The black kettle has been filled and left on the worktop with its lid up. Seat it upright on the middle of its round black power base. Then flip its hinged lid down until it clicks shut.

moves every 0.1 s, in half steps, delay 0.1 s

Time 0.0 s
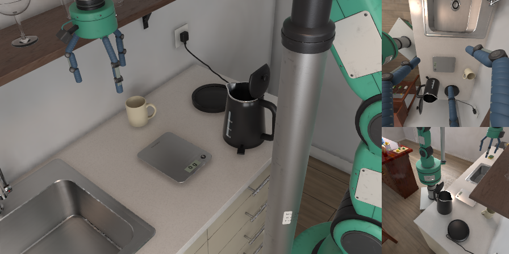C539 R439632467500600500400500493128e545539399

hold
R508504498500498498500
R520510497498494494495
R540518492495488488500
R561528488493482482495
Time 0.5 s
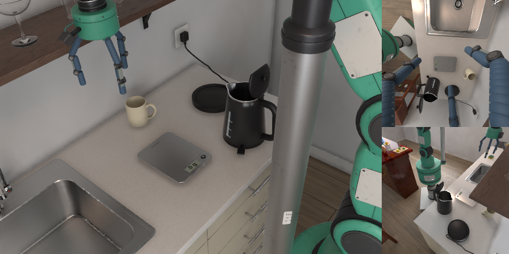C539 R442634467503600499401503490123e546539399

R585540485493476476500
R603550484490472471494
R613556483488468465500
R619556483488466463495
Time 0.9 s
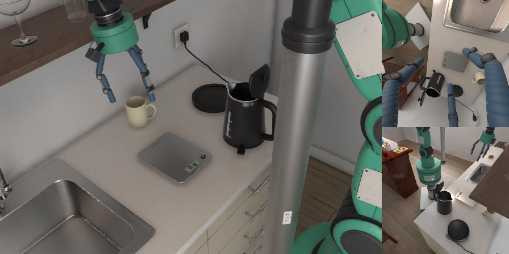C539 R460643463520598495406518472113e548539398

R621558487488466463500
R622556491488466463494
R620558497488466461500
R620560501488464461495
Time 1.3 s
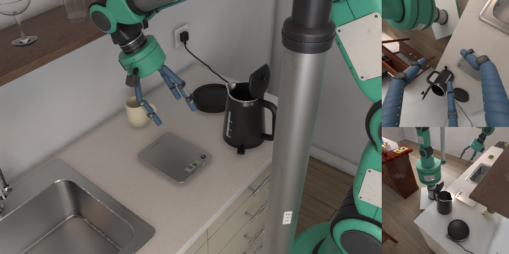C539 R485655461545589495423536448102e549539398

R617560505488464461500
R613558509488464461494
R607558512488464461500
R603558516488462463494
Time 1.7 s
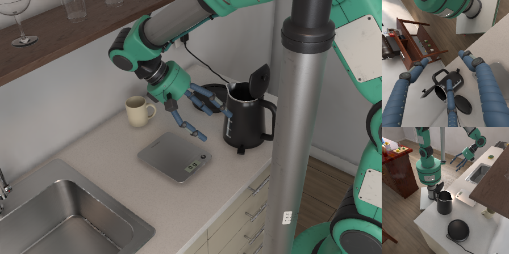C539 R508667462567574501450547427092e547542400

R596556522490462463500
R588556525490464463495
R580556529488464463500
R574556532488462463494
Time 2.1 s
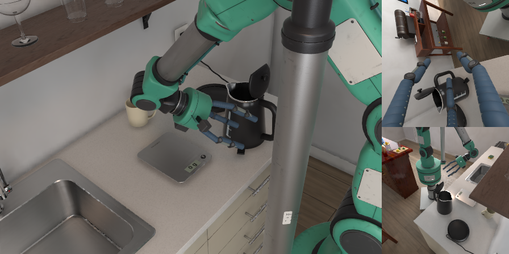C539 R528679466582555515483548414081e541546404

R566556536488462463500
R556554539490462463496
R545552543490462463500
R537552544488462463500
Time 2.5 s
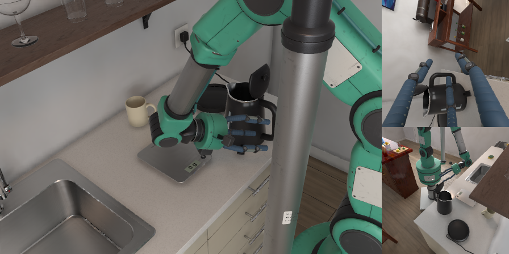C539 R541690474588535533518540410071e532554411

R527552546488462465500
R517550549488460465500
R507548550488460465500
R497548550488462463500
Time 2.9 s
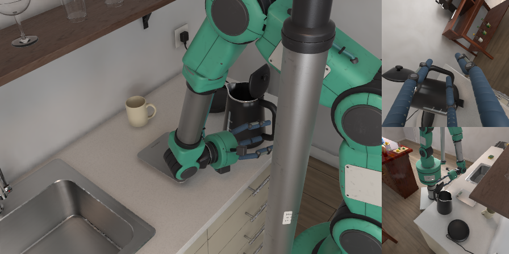C539 R546701484583516553549523416071e520566419

R489546551488462465500
R481542549488464467500
R480532539490470475500
R484524529493478482500
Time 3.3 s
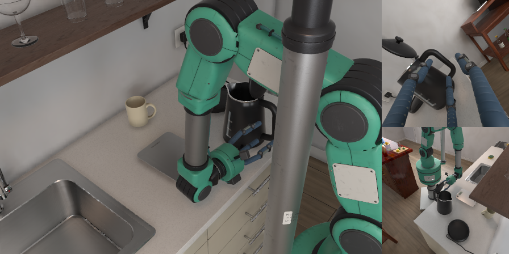C539 R544710494571503570570501429071e510580428

R491512515497486490500
R496506506
hold
hold
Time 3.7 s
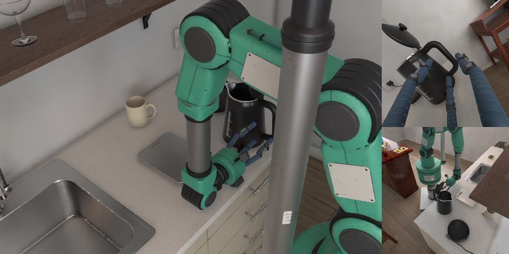C539 R542712496565500576576495435071e507585430

R500500502
R507500510
R517500519
R530502534
R539502546
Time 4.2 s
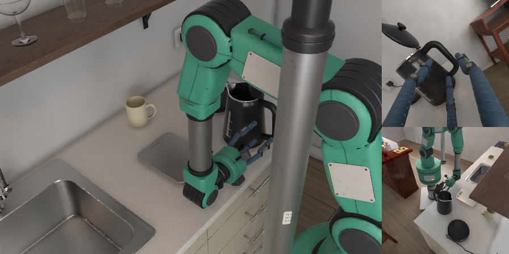C539 R544712499565500576576495435071e509586432

R543502551
R543500551
R543500551
R545500553
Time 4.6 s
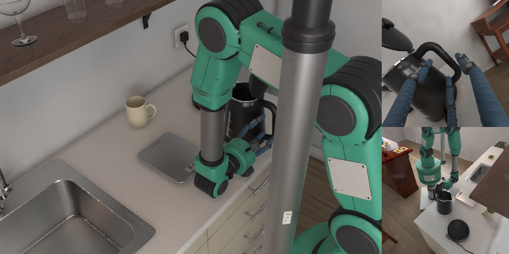C539 R552713508565500576576495435071e516586441

R545498551
R543498549
R541500546502500502500
R536500540504500506507
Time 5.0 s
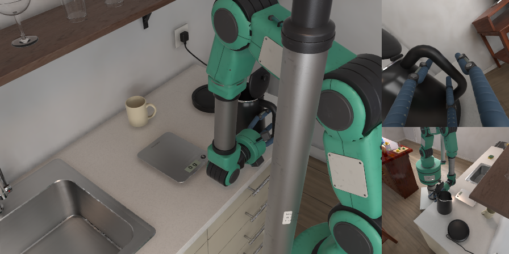C539 R562713519565500576576495435071e524586449

R528500526509498511500
R519502515513498515530
R510504505513500515500
R506504504511500513500
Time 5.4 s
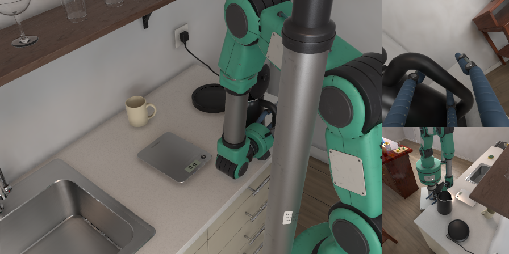C539 R568713525565500576576504435077e530587453

R504502500506500508500
hold
R500498502
hold
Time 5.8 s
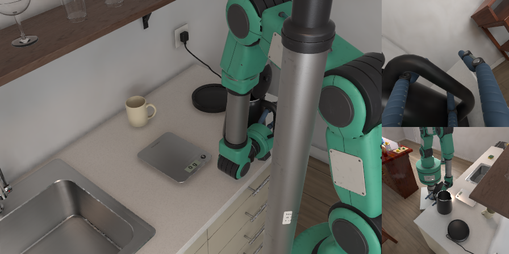C539 R569714526565500576576510435092e531587453

hold
R500488500502500506500
R500476500502500508500
R500456500503500510500
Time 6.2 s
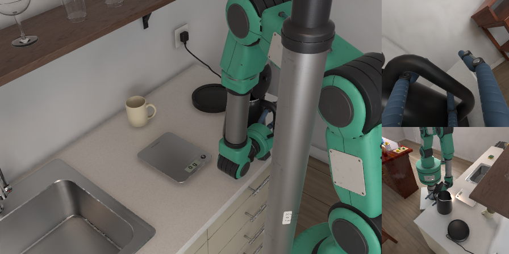C539 R569714526565501576576509435092e531587453

R498442502
R493436514
R486440531
R474460560
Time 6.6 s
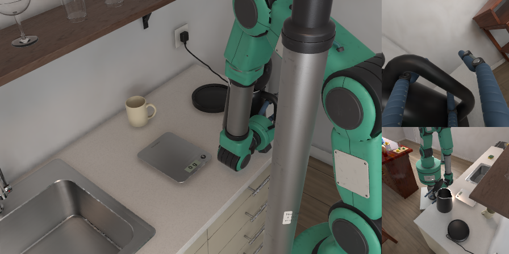C539 R568704526565501576576509436092e535578448

R463478580
R456492595
R454492597
R456492595
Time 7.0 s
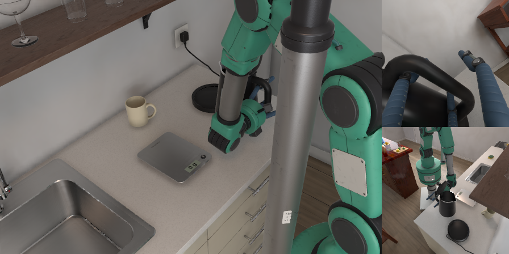C539 R562699542566500575575509435092e535578451

R454494595
R454492595
R456492593
R459496585
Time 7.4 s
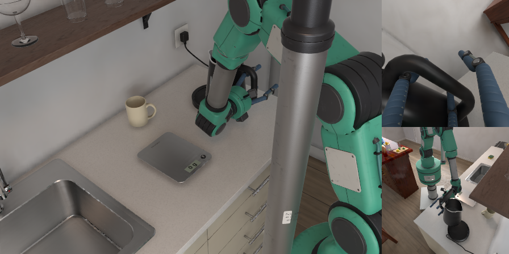C539 R553699561566500575575509434092e532584459

R466502570
R471506558
R477510547
R482510537
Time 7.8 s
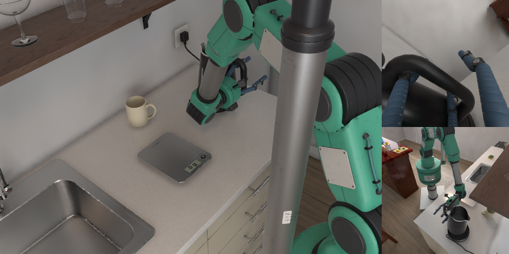C539 R546700577566500575575509434092e530590465

R487508525
hold
R498496504
hold
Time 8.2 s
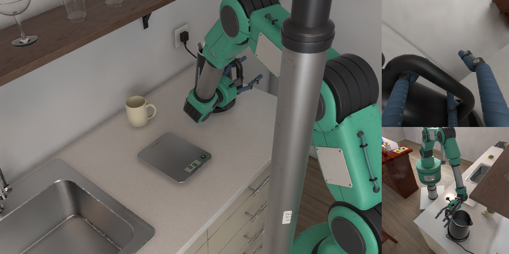C539 R543703582566500576575509435092e528594468

R500494500
hold
hold
hold
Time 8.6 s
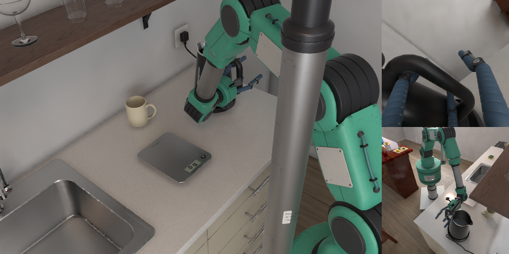C539 R543703583565500576576509435092e529594468

hold
hold
R498504500
R496514500
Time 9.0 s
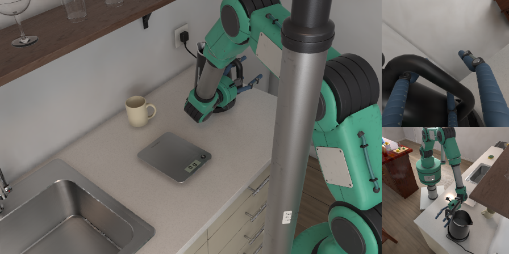C539 R543703583565500576576509435092e529594468

R496520500
R498516500
R500514500
R500512500502500508500
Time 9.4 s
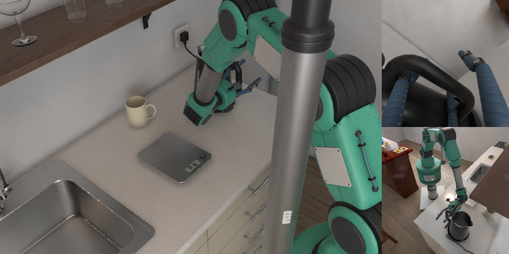C539 R542707583565500576576509435092e527597470

R500508498500500504500
R500504498500500502500
R502504498500500502500
hold
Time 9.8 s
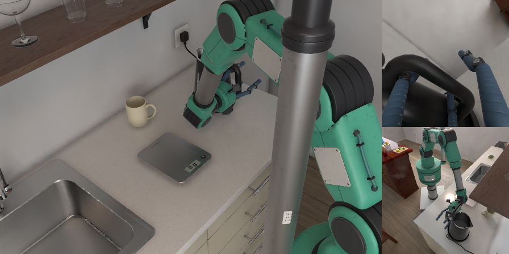C539 R542709583565500576576508435092e527599471

hold
hold
R502504498500500502478
hold
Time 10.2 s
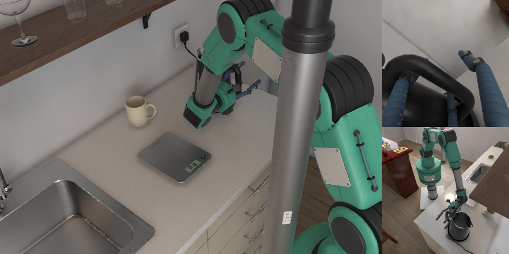C539 R542709583565500576576508435092e527599471

hold
hold
hold
hold
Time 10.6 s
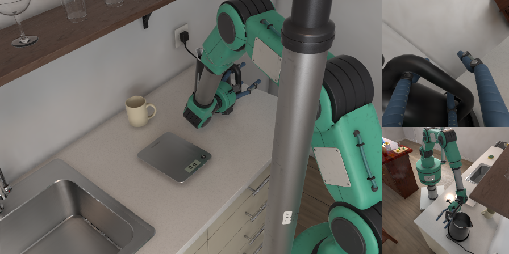C539 R542710583565500576575509435078e527599471

R500500500
R498498498498500496500
R496496496494500492500
R490494493489500487500
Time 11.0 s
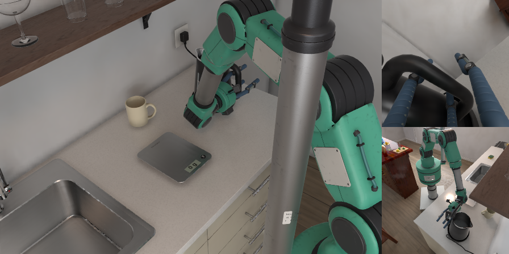C539 R542710583565500576576508435070e527599471

R483494487487500485500
R474496474489500489500
R465496458496500494500
R457498447
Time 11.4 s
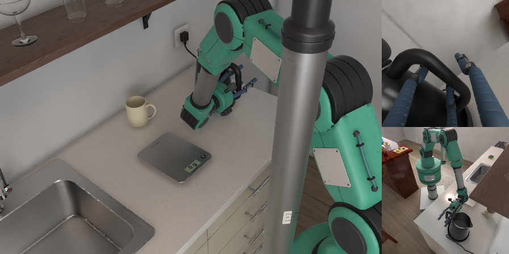C539 R539709580565500576576496435070e524598469

R450500443500500498500
R450498443
R457498449
R468500462
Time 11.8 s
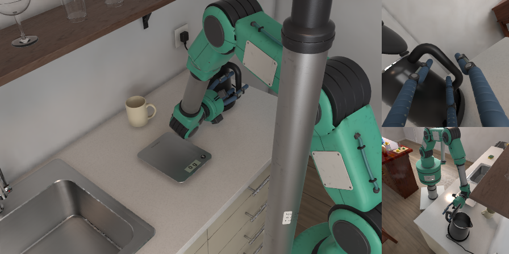C539 R529709568565500576576494435070e518597463

R478500475
R487498487
R496498494
hold
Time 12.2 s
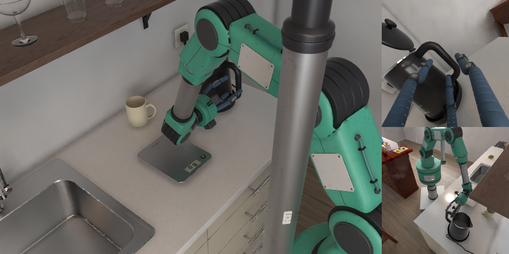C539 R524709562565500576576495435070e514596459

hold
R500486500500500502495
R500468500498500502482
R502442498
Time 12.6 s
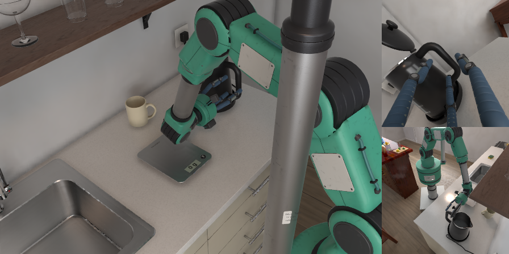C539 R524707562565500576576495435070e514596459

R504422498498500502466
R504404500498500502500
R506392498496502502468
R504390498496502502500
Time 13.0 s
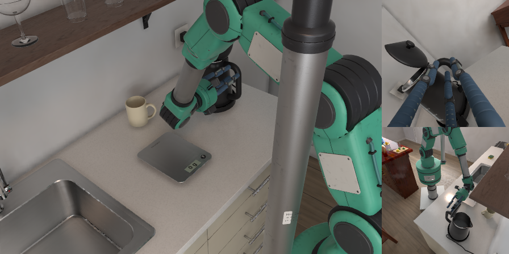C539 R525690562565502576576495436032e519583453

R502392502498502502489
R491414513498502502500
R478438525
R464464538
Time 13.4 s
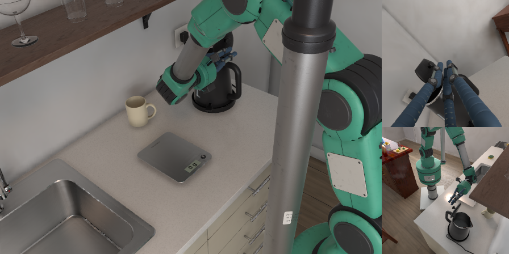C539 R524670563565505576576495435013e527569444

R459482545500500500500
R459494543
R462498536
R464502532
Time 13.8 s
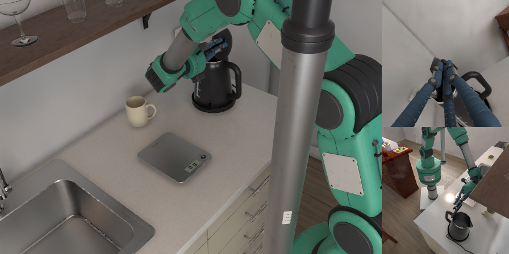C539 R516667572566505575575495434013e524571446

R466508530
R471512524
R477510519
R487506511
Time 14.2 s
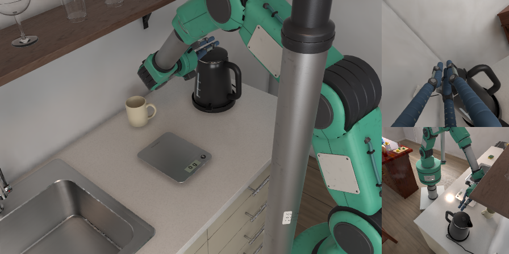C539 R509669578566505575575495434013e520576450

hold
hold
hold
R495496488500500500515
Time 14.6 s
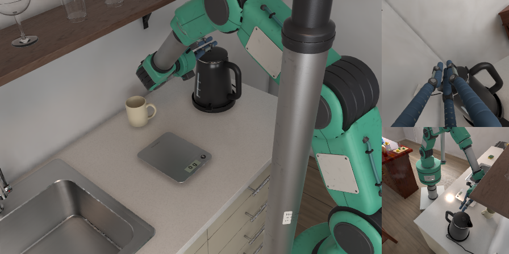C539 R508669579566505575576495435013e519578451

R488494475500500500540
R479490457500500500540
R477490447500500500540
R477488443500500500540
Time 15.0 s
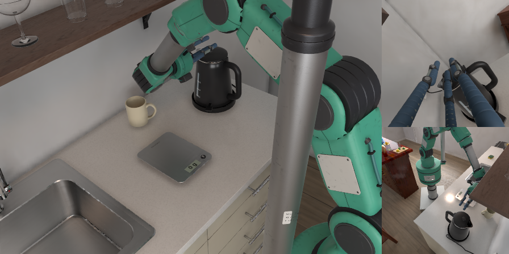C539 R505668572565505576576495435044e518576448

R474488441500500500540
R475490443500500500540
R475490445500502500540
R481490455500502500535
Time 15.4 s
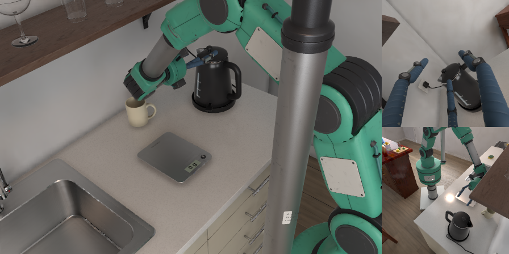C539 R500666560565505576576495436099e516572441

R486494469
R495496484
hold
hold
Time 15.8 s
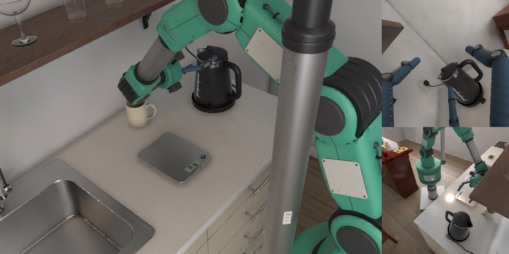C539 R497665555565505576576495435128e515570437

hold
hold
hold
hold
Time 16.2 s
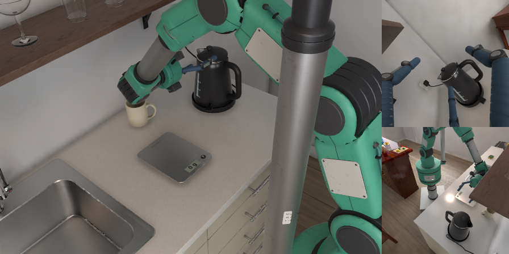C539 R497665555565505576576495435128e515570437

hold
hold
hold
hold
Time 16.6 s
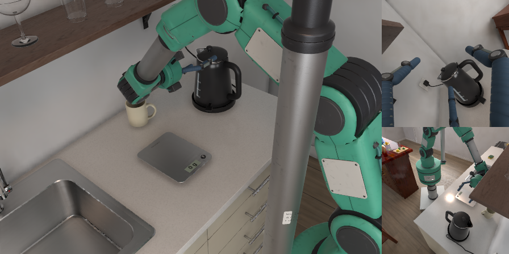C539 R497665555565505576576495435128e515570437

done
